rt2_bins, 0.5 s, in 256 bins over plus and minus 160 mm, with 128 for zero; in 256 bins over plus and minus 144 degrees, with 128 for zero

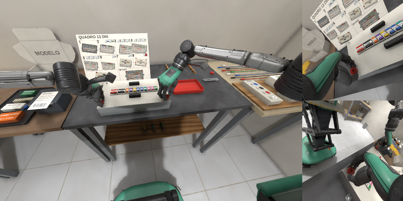R 498 -158 80, -1 -2 -100, -46 89 -1, 19, tips 15 30 124, 24 65 125, 6 64 124, -9 41 57, -21 40 51. L 497 162 79, -2 0 -100, -99 -15 2, 20, tips 16 -29 124, 23 -64 125, 6 -65 124, -10 -41 57, -21 -40 52. Base. Head -9 38. Camera 143 -14 426, 69 -12 -72, -15 -99 2

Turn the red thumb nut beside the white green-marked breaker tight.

0 129 128 128 128 128 83 243 128 128 128 128 128 128 128 128 128 128 129 127 128 129 128 127 128 128 128 128 87 242 128 127 128 128 128 128 128 128 128 127 127 128 128 127 127 128 128 128 128 128
